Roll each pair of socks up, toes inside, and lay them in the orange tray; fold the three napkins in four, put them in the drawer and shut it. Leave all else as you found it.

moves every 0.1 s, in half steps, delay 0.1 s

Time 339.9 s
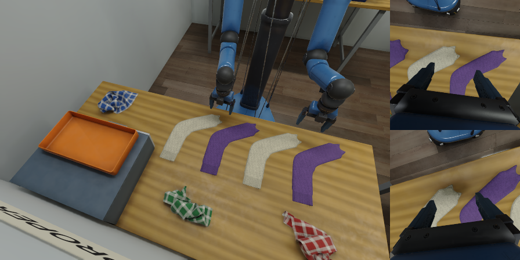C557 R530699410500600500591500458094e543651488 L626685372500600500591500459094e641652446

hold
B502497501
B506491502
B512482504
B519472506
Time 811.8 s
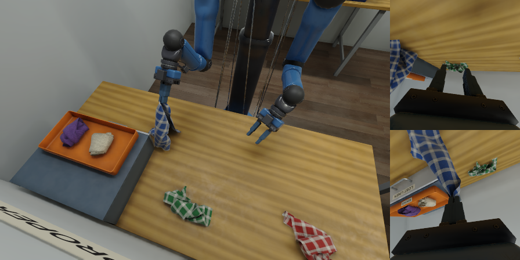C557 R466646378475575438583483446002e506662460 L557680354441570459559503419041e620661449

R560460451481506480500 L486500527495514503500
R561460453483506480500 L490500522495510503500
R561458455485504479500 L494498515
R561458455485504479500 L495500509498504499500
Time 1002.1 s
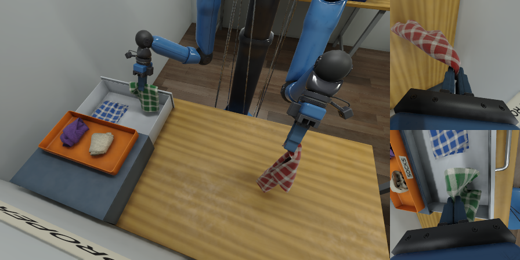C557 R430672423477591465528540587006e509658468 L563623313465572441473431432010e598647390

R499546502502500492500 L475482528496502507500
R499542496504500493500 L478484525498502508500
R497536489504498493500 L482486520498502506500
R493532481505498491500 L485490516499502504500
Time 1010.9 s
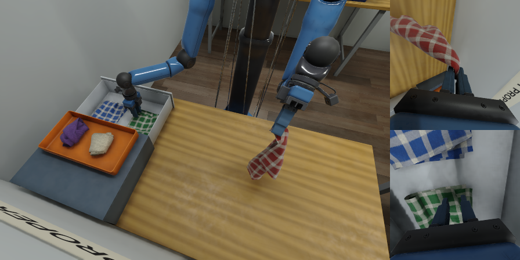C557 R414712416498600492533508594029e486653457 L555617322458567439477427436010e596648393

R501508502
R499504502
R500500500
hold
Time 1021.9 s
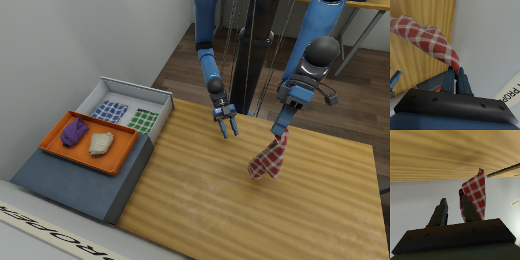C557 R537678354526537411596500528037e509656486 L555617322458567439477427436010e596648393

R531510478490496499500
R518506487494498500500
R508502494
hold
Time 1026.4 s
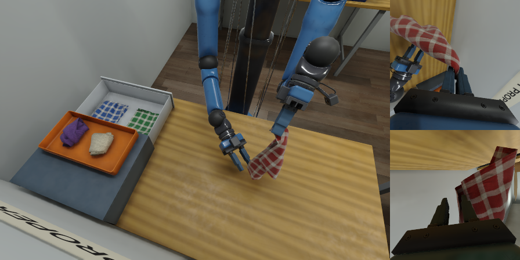C557 R546679320545524414589500546032e514656450 L555617322458567439477427436010e596648393

R509504484
R509504484
R507504483
R506504487
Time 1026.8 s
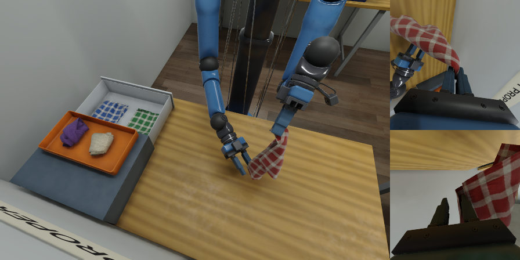C557 R548680316545525414589500546032e514655446 L555617322458567439477427436010e596648393

R502500492
R501500498
hold
hold
R504500501500500500494
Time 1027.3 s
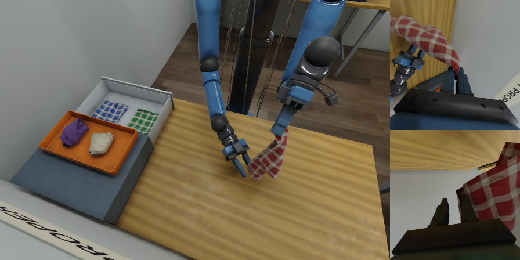C557 R549680314545525414589500546032e515654444 L555617322458567439477427436010e596648393

R506500502
R505500504
R505500504500500500494
R505498504
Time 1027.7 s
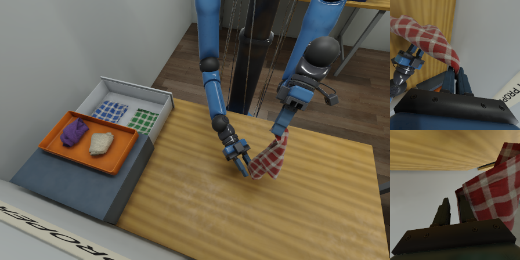C557 R549681315545525414589500546026e515654444 L555617322458567439477427436010e596648393

R503498503500500500494
R503500503
R505500504500500500495
hold
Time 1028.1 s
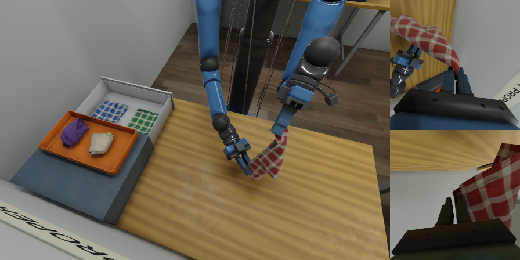C557 R550681315545525414589500546014e515654444 L555617322458567439477427436010e596648393

R500498500500500500497
R500498500
hold
hold
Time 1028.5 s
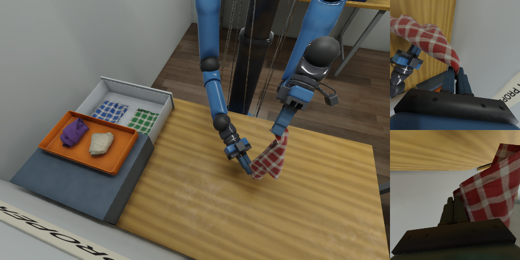C557 R551680316545525414589500546006e515654445 L555617322458567439477427436010e596648393

hold
R500500500500500500504
hold
hold
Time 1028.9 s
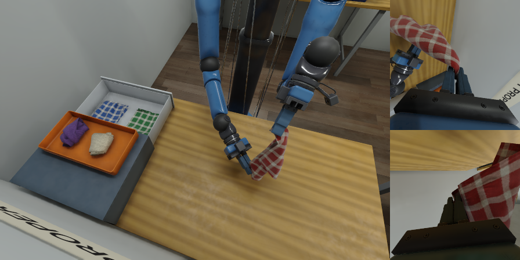C557 R551681316545525414589500546006e515654445 L555617322458567439477427436010e596648393

hold
hold
hold
hold
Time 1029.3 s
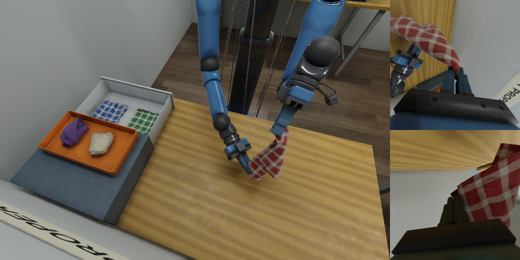C557 R551681316545525414589500546006e515654445 L555617322458567439477427436010e596648393

hold
hold
hold
hold
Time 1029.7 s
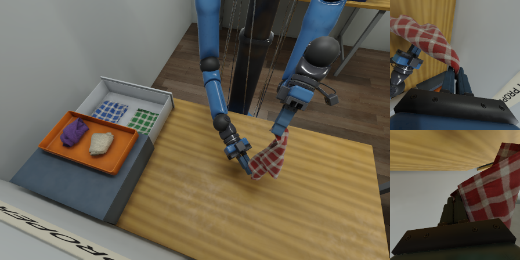C557 R551680316545525414589500546006e515654445 L555617322458567439477427436010e596648393

hold
hold
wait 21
R495496503 L501500502499498502500
R490492507502502501500 L501500502501496504500
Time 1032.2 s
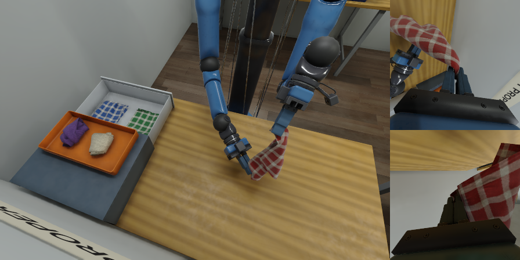C557 R551680316545525414589500546006e515654445 L555617322458567439477427436010e596648393

R481488515504506501500 L501500502504494507500
R475480522506508502500 L503502503507492510500
R465474527508508502500 L503504503511488513500
R460468532507508504500 L505504504512486516500
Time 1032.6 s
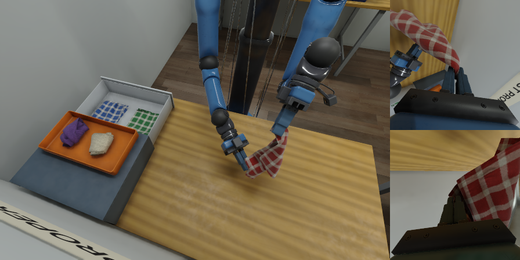C557 R546677319541528413591499542006e514656449 L556618322457567439485428432010e596648394

R457464533509510505500 L505504504514484517500
R455460533512512503500 L505504506516484517500
R458454530512512503500 L505506506516486517500
R461452526512512503500 L505508506516486517500
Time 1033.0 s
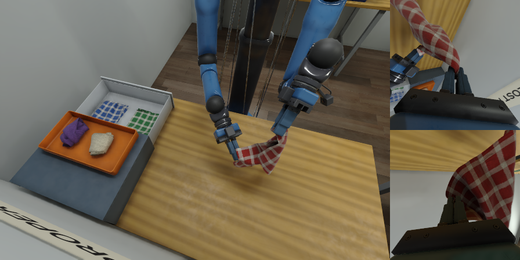C557 R536669327533536413594499535006e513657456 L557619323455568442503436423010e598649394

R462450524512512503500 L502510507516484517500
R464448525512512503500 L502512509516484517500
R464448525513512504500 L499514510516484515500
R462448524513512504500 L497516510518484516500
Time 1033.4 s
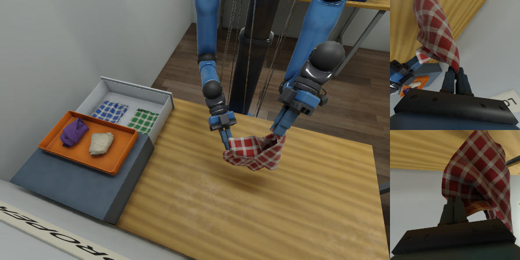C557 R528658332524545414597499526006e512657459 L557622325453568444520447418010e599650396

R464446525512512503500 L497518512518484516500
R464446523512512503500 L497518512516486517500
R467446520513512504500 L497516512514486517504
R468442518514512502500 L499518512516484517500
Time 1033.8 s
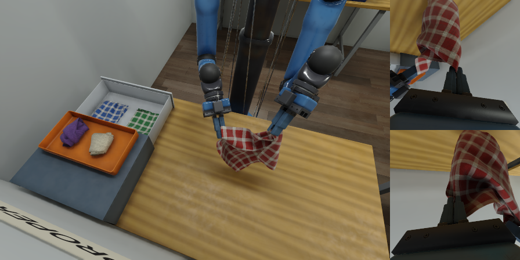C557 R520646338515553417599499517006e512657456 L556625327450569448536461415005e601651399

R471440515514512502500 L499518512516484517500
R471440513514512502500 L497518512516484517500
R473440513514512502500 L497518512516484517504
R473438513513512499500 L497516512514484517500
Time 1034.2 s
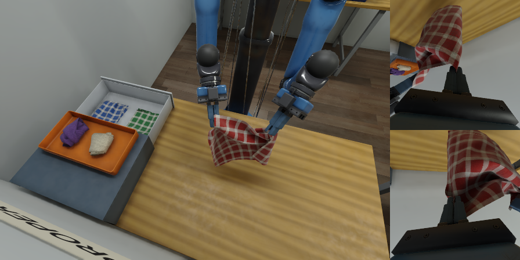C557 R513633341507562422600499508006e511654445 L556630330448569450550477417004e602653403

R473438513513512499500 L499516512514484517500
R474442511512512501500 L497516512514486517500
R476450510506510502500 L497516510513488514500
R481460509498508501500 L500512508512490510500
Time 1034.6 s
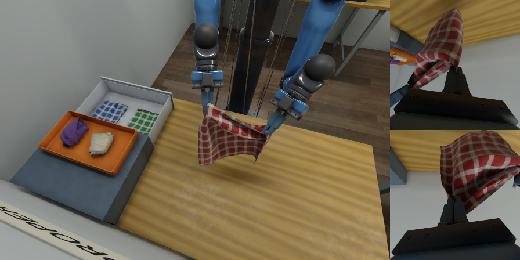C557 R508620343500568427600499499006e510649430 L555633332445567451561493421004e604655408

R488472507494506500500 L501508504509492507500
R491480504494504500500 L503506503
R493488502496502501504
L504504499501498498500
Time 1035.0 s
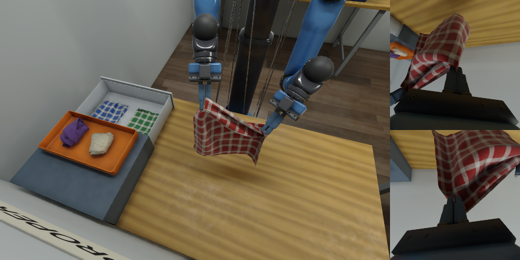C557 R505615345496566425600500495006e510647426 L554634333443567452565500424004e605655411

hold
hold
hold
hold
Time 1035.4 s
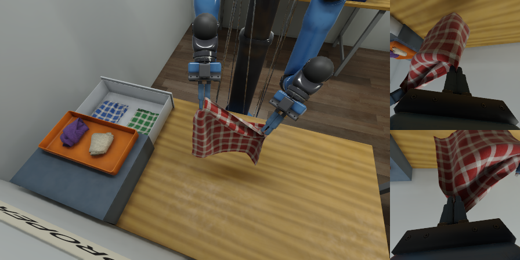C557 R505615345496566425600500495006e509647426 L554634333443566452565500424004e606655411

R500498500 L504502499
hold
hold
hold
